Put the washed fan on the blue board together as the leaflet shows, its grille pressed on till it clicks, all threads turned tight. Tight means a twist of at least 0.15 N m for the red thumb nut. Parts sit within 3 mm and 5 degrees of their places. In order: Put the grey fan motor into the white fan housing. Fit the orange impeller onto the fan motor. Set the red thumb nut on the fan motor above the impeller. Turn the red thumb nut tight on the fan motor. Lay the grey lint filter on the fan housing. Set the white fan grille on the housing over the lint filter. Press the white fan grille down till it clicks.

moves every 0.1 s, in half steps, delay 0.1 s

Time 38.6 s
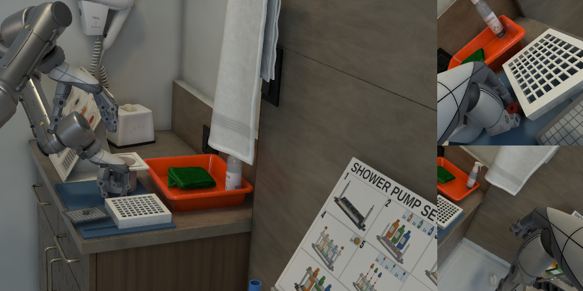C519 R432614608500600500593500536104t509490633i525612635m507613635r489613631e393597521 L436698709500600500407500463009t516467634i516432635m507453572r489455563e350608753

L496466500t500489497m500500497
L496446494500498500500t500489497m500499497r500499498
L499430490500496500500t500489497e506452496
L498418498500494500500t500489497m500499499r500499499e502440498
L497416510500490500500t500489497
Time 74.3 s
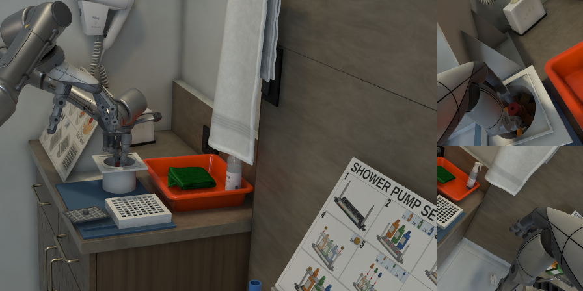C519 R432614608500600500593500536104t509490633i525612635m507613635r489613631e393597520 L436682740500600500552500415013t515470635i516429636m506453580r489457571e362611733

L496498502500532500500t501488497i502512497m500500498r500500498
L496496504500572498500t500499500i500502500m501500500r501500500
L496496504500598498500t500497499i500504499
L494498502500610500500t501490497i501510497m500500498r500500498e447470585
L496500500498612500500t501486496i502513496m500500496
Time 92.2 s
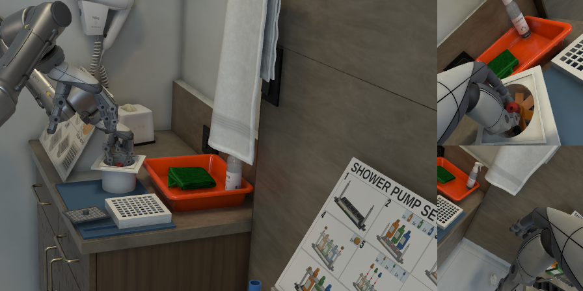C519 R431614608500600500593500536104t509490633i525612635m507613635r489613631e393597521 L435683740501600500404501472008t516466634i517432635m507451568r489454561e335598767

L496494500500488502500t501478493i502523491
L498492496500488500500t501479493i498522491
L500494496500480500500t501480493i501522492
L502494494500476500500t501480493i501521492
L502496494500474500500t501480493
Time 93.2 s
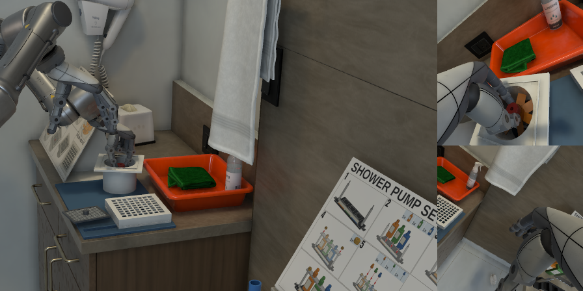C519 R432614609500600500593500536104t509490633i525612635m507613635r489613631e393597520 L437683737500600499422499437009t516467634i516432635m507451568r489454561e342600762

L502496492500474498500t501480493
L504498492500474498500t501480494
L504498494500474500500t501480494
L502498494502480500500t501480494
L500498496502490500500t501480494
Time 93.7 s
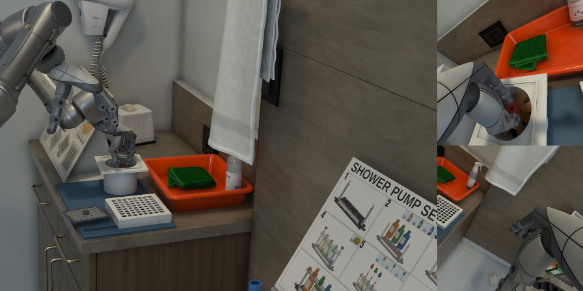C519 R432614609500600500593500536104t509490633i525612635m507613635r489613631e393597520 L439683736500600499440500420009t516467634i516432635m507451568r489454561e347602756

Lt501480494
Lt501480493
Lt501480493
Lt501480494
L500498498t501480494
L500498496t501480494
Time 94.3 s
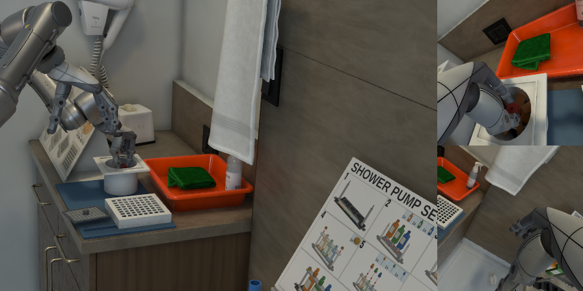C519 R432614609500600500593500536104t509490633i525612635m507613635r489613631e393597520 L439683735500600500443500418009t516467634i516432635m507451568r489454561e348602755

L500498494t501480494
Lt501480494
Lt501480493
L496498502t501480493
L494498504t501480493
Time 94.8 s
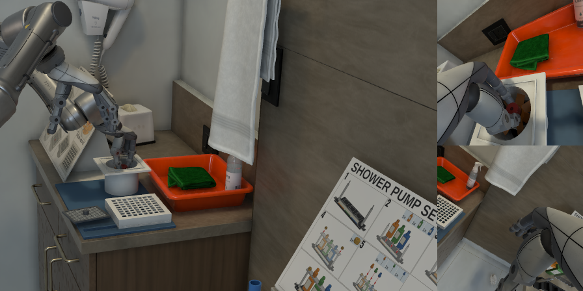C519 R432614609500600500593500536104t509490633i525612635m507613635r489613631e393597520 L439683734500600500443500418009t516467634i516432635m507451568r489454561e349603754

L490500505t501480494
L488500505t501480494
L490498505t500490497i501510497
Lt500500499i500500501
Lt500501500i500499500
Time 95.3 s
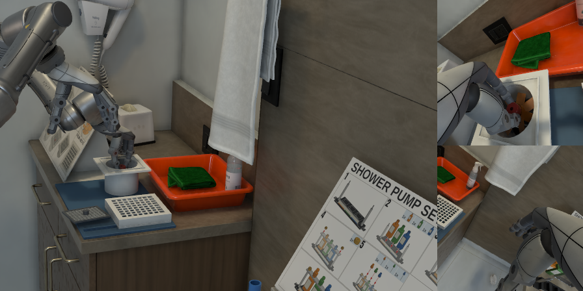C519 R432614609500600500593500536104t509490633i525612635m507613635r489613631e393597520 L438683735500600500443500418009t516467634i516432635m507451568r489454561e348603755

hold
Lt500501500i500500499
Li500499500
Lt499505500i500496500m500500501
Lt499504500i500495500m500499504r500502505
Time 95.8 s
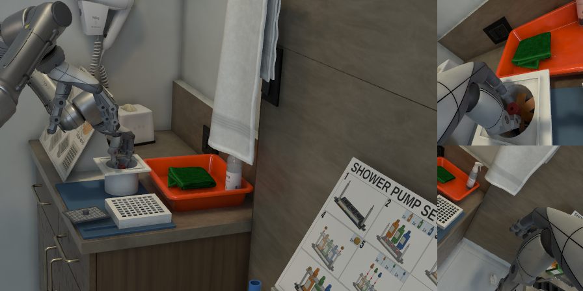C519 R432614608500600500593500536104t509490633i525612635m507613635r489613631e393597520 L438683735500600500443500418013t515469634i516429635m507451568r489454561e348603756

Li500496500m500502507r500503507
Li500499500m500502508r500503507
Lm500502507r500501506
Lm500500505
hold
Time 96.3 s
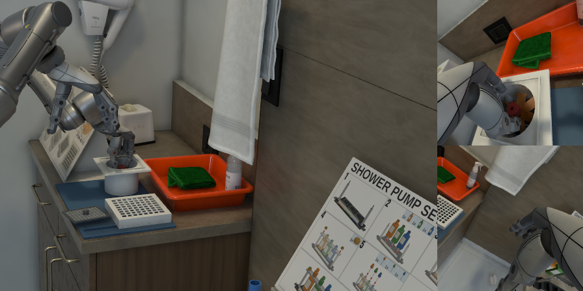C519 R432614608500600500593500536104t509490633i525612635m507613635r489613631e393597520 L438683735500600500443500418018t515473634i516425635m507453577r489457569e348603756

Lm499499502
Lr500500501
hold
hold
L498500500
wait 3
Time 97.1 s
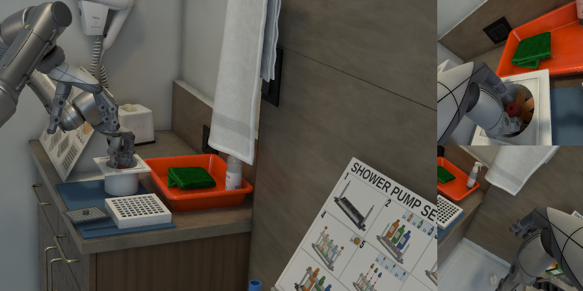C519 R432614608500600500593500536104t509490633i525612635m507613635r489613631e393597520 L438683735500600500443500418018t515473634i517425635m506453580r489457571e348603755

L496476502498502500500e498482502
L494450498498508498500t500499500i500502500e491466510
L491428483496514498500t500498500e485458515
L484426463496518498500t501492498i501508498m500500499r500500498e487458511
L476452435496518498500t500498500i499502500m500500501r500499500e496472502
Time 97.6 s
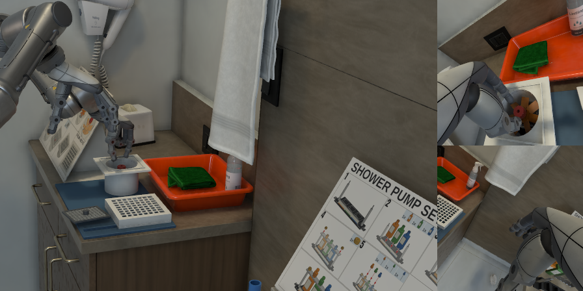C519 R432614609500600500593500536104t509490633i525612635m507613635r489613631e393597520 L437672733502600498438500422016t515472634i517427635m506453580r489457571e345596758

L467488408496516498500t500495499i500505499m501500500r500500499e506496494
L464520400496518498500t499503501i499497501m500500501r500500501e515518487
L465534402496520496500i500499500e517526485
L463546404494520498500t499504501i499497501
L465544406494518498500t500500501i500501500
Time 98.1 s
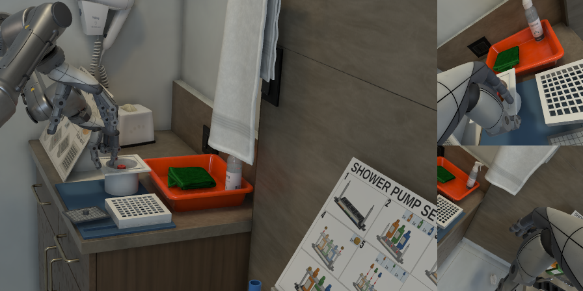C519 R432614608499600500593500536104t509490633i525612635m507613635r489613631e393597520 L428675706504600494424500435014t515471634i517428635m507453580r489457571e348597756

L465544410496518498500i499500500
L469540418496516496500t500499500e522536473
L474532434496512498500
L483520455496508498500
L489510477
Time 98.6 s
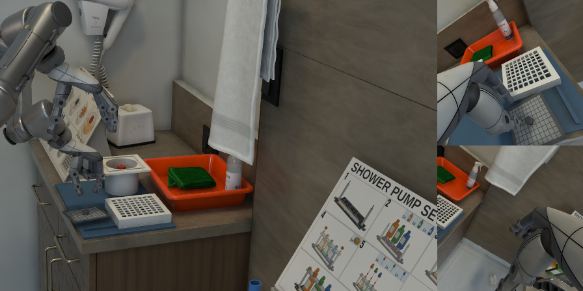C519 R432614608500600500593500536104t509490633i525612635m507613635r489613631e393597520 L421684687505599491417500445013t515470634i516429635m507453580r489457571e352605750

hold
hold
hold
L498512500
L498526500
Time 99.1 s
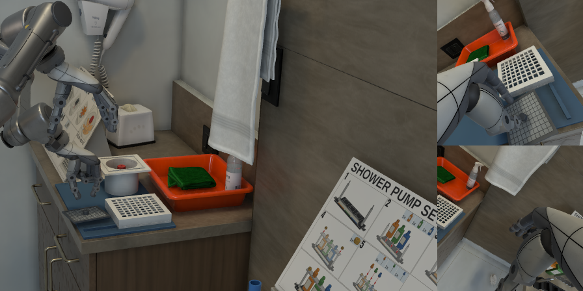C519 R432614608500600500593500536104t509490633i525612635m507613635r489613631e393597521 L421686685506599490416500446013t515470634i516428635m507453580r489457571e352608749

L498538502500502500500
L498542502
L496536502500500500500e502522492
L496524502
L498510502
